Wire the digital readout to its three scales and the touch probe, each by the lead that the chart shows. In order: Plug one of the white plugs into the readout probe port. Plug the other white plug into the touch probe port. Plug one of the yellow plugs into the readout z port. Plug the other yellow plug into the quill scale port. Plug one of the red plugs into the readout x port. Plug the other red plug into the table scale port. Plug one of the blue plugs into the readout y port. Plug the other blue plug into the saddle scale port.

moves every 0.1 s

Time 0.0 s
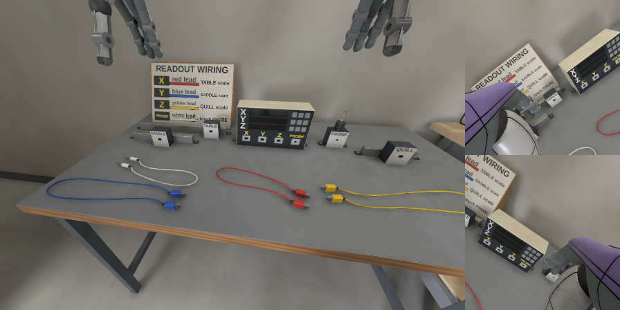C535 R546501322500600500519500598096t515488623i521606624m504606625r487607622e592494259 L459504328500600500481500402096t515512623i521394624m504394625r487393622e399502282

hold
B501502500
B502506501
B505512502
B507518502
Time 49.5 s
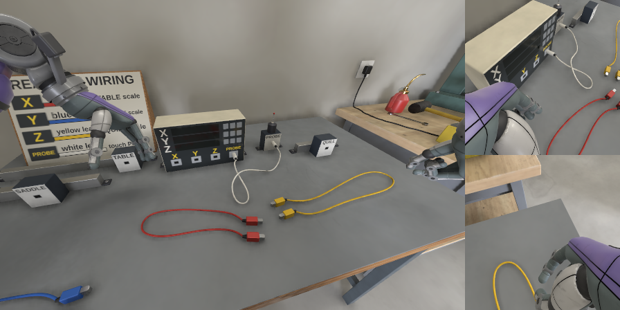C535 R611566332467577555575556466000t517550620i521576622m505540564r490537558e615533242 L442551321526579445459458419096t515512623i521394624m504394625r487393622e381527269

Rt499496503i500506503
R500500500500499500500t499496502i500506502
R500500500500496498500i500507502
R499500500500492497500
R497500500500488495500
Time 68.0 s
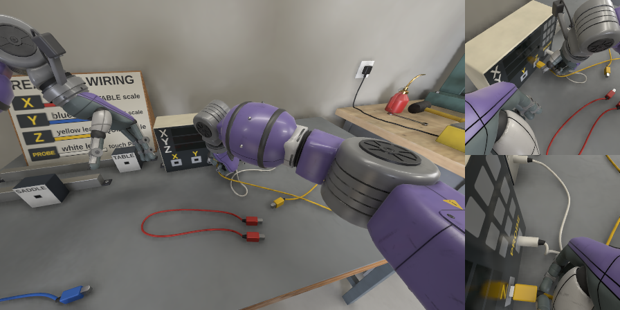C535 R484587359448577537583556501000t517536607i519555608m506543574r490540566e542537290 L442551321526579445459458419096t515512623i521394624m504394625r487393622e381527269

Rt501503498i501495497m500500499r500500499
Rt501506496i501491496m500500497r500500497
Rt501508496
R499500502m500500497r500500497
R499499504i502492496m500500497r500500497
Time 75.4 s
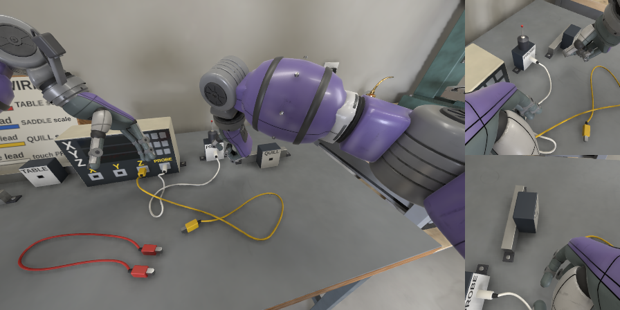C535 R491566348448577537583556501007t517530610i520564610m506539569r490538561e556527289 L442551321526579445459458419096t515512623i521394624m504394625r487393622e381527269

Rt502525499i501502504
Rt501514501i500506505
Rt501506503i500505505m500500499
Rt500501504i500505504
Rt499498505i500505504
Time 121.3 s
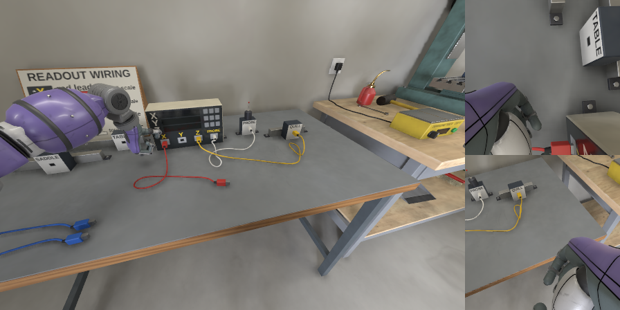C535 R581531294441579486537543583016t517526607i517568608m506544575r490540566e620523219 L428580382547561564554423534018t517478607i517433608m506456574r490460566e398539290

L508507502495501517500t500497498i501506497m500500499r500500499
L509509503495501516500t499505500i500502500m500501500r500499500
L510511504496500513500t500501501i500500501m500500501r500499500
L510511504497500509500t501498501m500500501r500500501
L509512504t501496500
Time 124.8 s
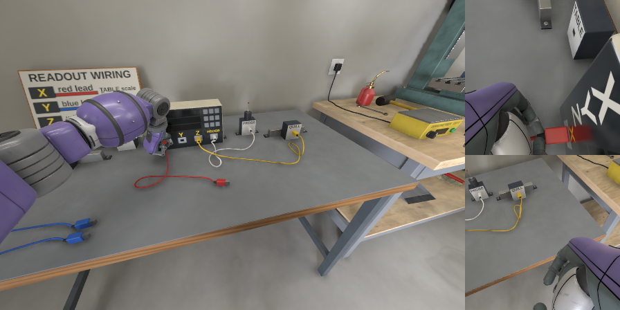C535 R581531294440579486537542583016t517526607i517568608m506544575r490540566e620523220 L434588389528577557574445539000t516461604i519444607m506456563r490457556e415539301

L497499504
L498499500
L499499498
L499499498
hold
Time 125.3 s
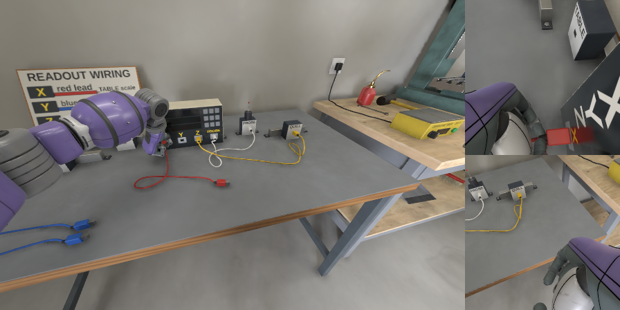C535 R581531294441579486537543583016t517526607i517568608m506544575r490540566e620523219 L433588387528576558574444538000t516463606i519446608m507456563r490457556e413539299

hold
Lm500499500
Lt502498499i501503498m500500502r500501502
L497493497t501505501i499493500m500500504r500501505
L494486493t501511502i498486500m500501509r500503507
L493479489t500511501i498485500m500501509r500502507
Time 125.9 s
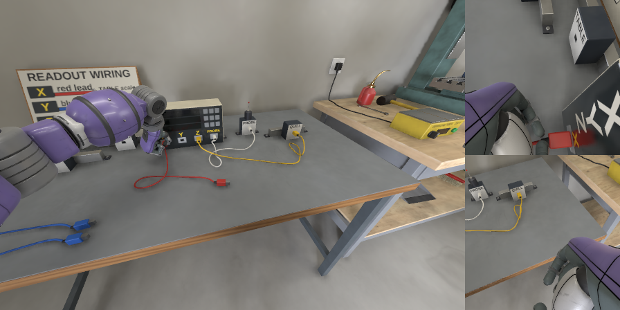C535 R581531294441579486537543582016t517526607i517568608m506544575r490540566e620523219 L433586386528576558574444538001t517465606i519443608m507456566r490458559e411537298

L494475486t500507500i499491500m500502505r500501505
L498471483m500500503r500500503
L502469480
L505471478
L505480480e490491493
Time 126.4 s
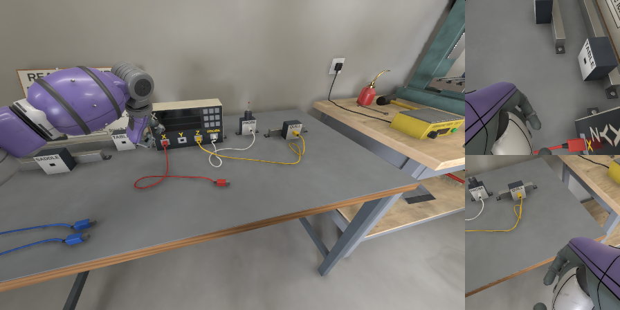C535 R581531294441579486537543583016t517526607i517568608m506544575r490540566e620523219 L431571377528576558574444538015t517474607i517431608m507457574r490460566e403533294

L503489488e494492496
hold
hold
hold
hold
hold
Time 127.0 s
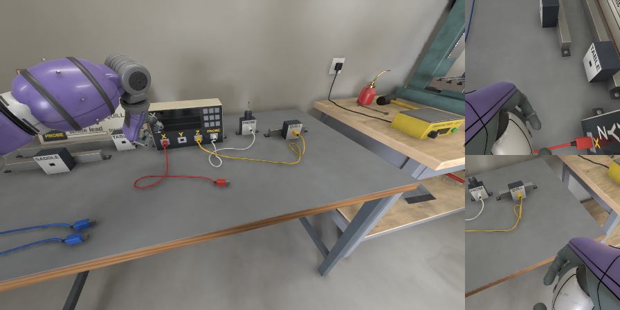C535 R581531294441579486537543583016t517526607i517568608m506544575r490540566e620523219 L432566372528577558574444538015t517474607i517431608m507457574r490460566e401530292

Lt501485505i504509503m499503490r500502493
Lt501477503i504506504
Lt502476501i503502504
Lt501483500i500496504
Lt501491502i500495504
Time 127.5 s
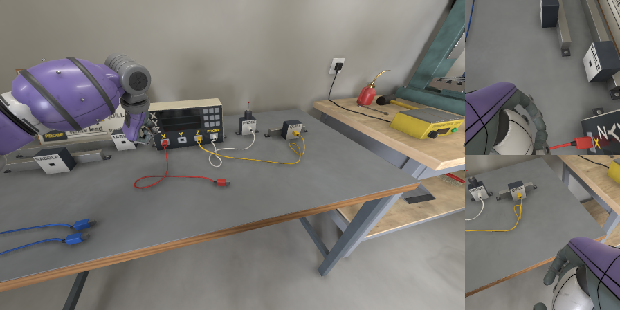C535 R581531294441579486537543583016t517526607i517568608m506544575r490540566e620523219 L432566372528577558574444538000t519448611i521434614m506460564r490462559e401530292

Lt500497504i500496504
Lt499501505i500496504
Lt499503505i500496504
Lt499503505i500495504
Lt499503504i500494503
Lt499503503i500494503
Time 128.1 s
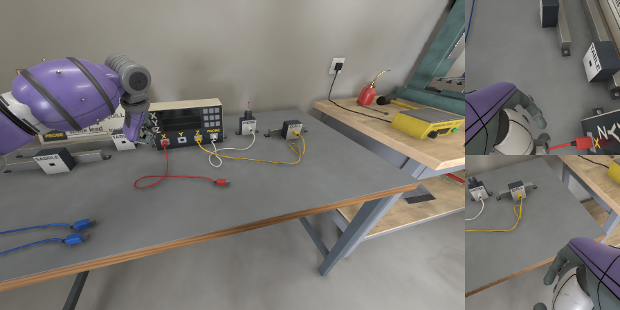C535 R581531294441579486537543583016t517526607i517568608m506544575r490540566e620523219 L432566372528577558574444538000t517450619i521425621m506460564r490462559e401530292

Lt499504503i500494503
L500500500500501500500t499504502i500494502
L501500500500505501500i500494502
L501500500500509504500i500494502
L502500498500512506500i500496501
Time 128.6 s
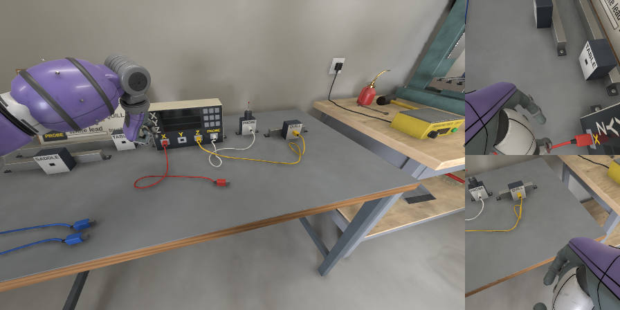C535 R581531294441579486537543583016t517526607i517568608m506544575r490540566e620523219 L433566372530577556576445534001t516454622i521416625m506460564r490462559e401530292

L504499497500514506500
L507500496500516507500
L509500494501517508500
L512501492501518508500
L513501491502517507500
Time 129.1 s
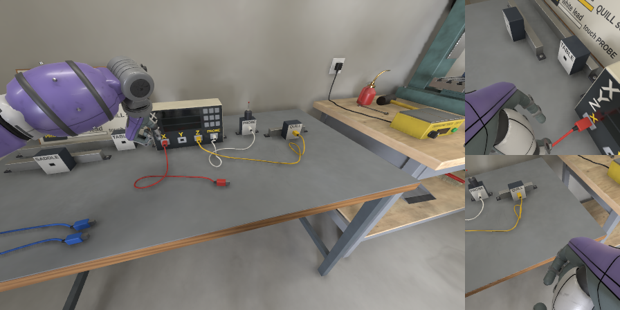C535 R581531294441579486537543583016t517526607i517568608m506544575r490540566e620523219 L437567369535581547590457507003t516455622i521413625m506460564r490462559e399531291

L515502490503518507500
L517502488503518507500
L518502487503517506500e496498496
L519502487503517506500e496498496
L519503486504517506500e496500496
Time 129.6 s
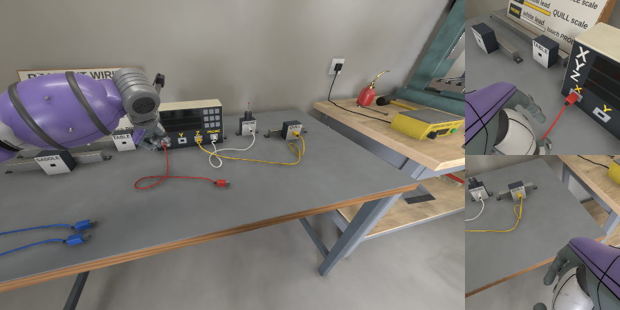C535 R581532294441579486537543583016t517526607i517568608m506544575r490540566e620523219 L447569363538584539592470474003t516455622i521413625m506460564r490462559e396531288

L520503486505518506500e494502495
L521502485505518505500e496500496
L521503485505517505500
L521504485506517505500
L520506485505517504500
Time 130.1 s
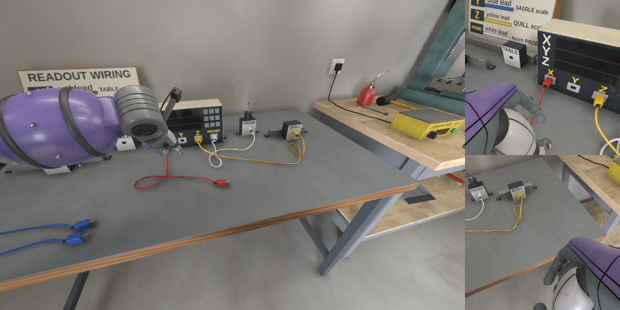C535 R581531294441579486537543583016t517526607i517568608m506544575r490540566e620523219 L458570354541584534580484443003t516455622i521413625m506460564r490462559e394532286

L520505486506517504500
L520505486507517503500
L519505487506518503500
L518505487507518503500
L517506488507517502500
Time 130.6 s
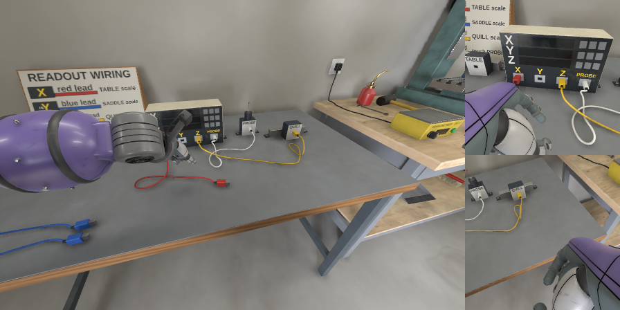C535 R581531294441579486537543583016t517526607i517568608m506544575r490540566e620523219 L469573346546583530558498418003t516455622i521413625m506460564r490462559e391535283

L515507489507517501500
L513508491507518501500
L511507492508518501500
L509507493507516500500e491502489
L507507494506514500500e491499490
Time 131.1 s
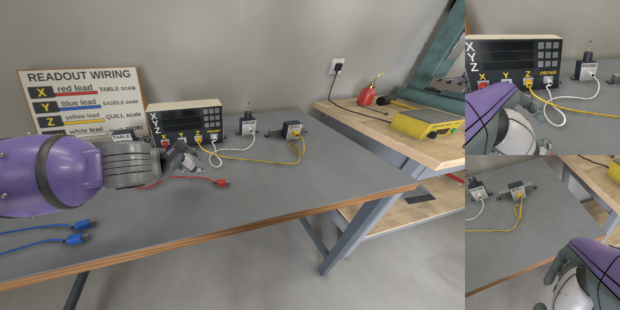C535 R581531294441579486537543583016t517526607i517568608m506544575r490540566e620523219 L476577341554581525528511405003t516455622i521413625m506460564r490462559e387537278

L504508497505511499500e494501492
L503509498503508499500e496504494
L502506499
hold
hold
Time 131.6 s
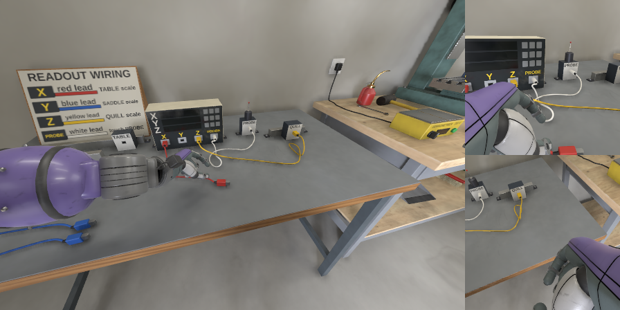C535 R581531294441579486537543583016t517526607i517568608m506544575r490540566e620523219 L478580340557579522517515403003t516455622i521413625m506460564r490462559e385538276

hold
L510502500
L520505500
L522512500
L518519500501500500500
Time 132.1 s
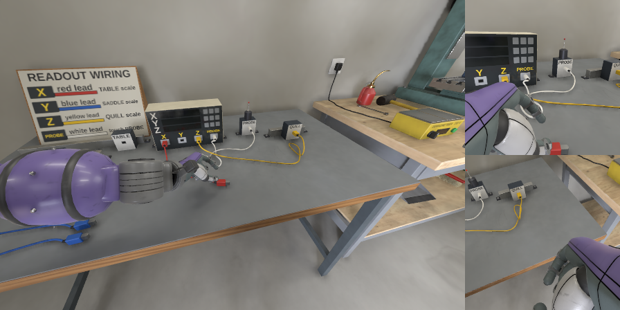C535 R581531294441579486537543582016t517526607i517568608m506544575r490540566e620523219 L485583340557579522517515403003t516455622i521413625m506460564r490462559e390541281

L510521500
L505520499
L502516500
L501512500
hold
